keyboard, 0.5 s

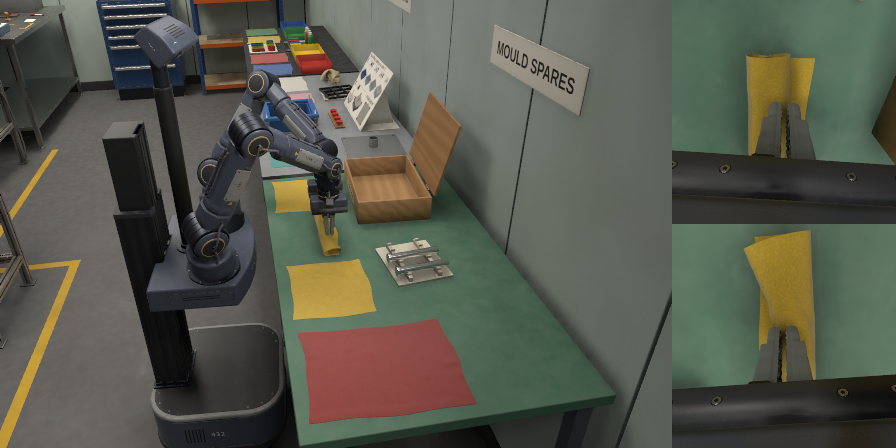R -38 908 1496, 0 100 0, -99 0 -15, 4. L -51 911 1613, 0 100 0, 99 0 14, 5. Base. Camera 948, -1 51 86, 100 2 0

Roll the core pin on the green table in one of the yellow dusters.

R> a22 r1 s4 z3 L> a23 r2 s3 z3
